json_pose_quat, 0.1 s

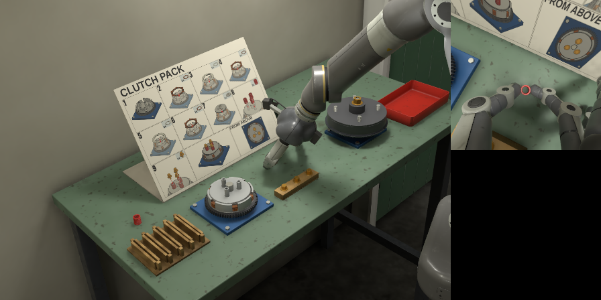R 591 -98 30, 51 1 -86, 2 -100 0, 14, tips 0 -20 176, 30 120 161, 0 17 178, -30 120 161. Base. Camera 55 1055 897, 42 -72 -55, -88 -46 -7
{"arm": {"position": [0.591, -0.098, 0.030], "rotation": [0.003, -0.965, -0.011, -0.264], "gripper": 0.014, "thumb": [0.000, -0.020, 0.176], "index": [0.030, 0.120, 0.161], "middle": [0.000, 0.017, 0.178], "ring": [-0.030, 0.120, 0.161]}, "base": [0.000, 0.000, 0.000]}

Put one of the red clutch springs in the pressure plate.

{"arm": {"position": [0.592, -0.084, 0.051], "rotation": [0.016, -0.963, -0.062, -0.261], "gripper": 0.000, "thumb": [0.000, -0.015, 0.175], "index": [0.030, 0.113, 0.166], "middle": [0.000, 0.012, 0.176], "ring": [-0.030, 0.117, 0.164]}}
